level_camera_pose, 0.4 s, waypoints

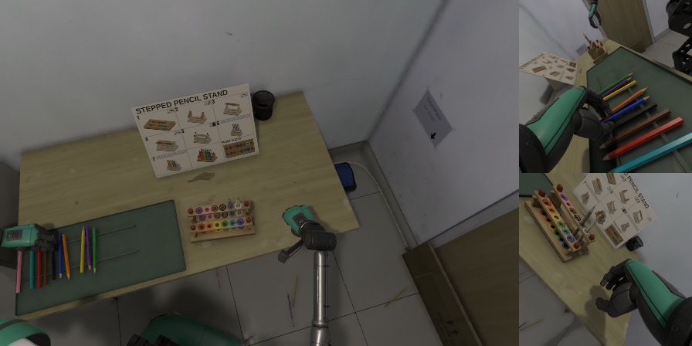R 115 1037 316, 10 99 7, -50 -1 87, 24, tips 15 27 124, 21 66 125, 4 66 126, -13 67 122, -28 69 110. L -708 1132 269, 22 98 -3, -95 20 -26, 11, tips 15 -34 125, 23 -60 125, 6 -60 125, -10 -40 66, -22 -39 60. Base. Camera 1937, 1 90 44, 100 -1 0
R529759329510599507450499587024t500500500i500500500m500500500r500500500l500500500 L323783317522598497405520474011t500500500i500500500m500500500r500500500l500500500 B500500500

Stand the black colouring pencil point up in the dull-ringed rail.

Rr500499500 L323784317522598496405520474011m500501500
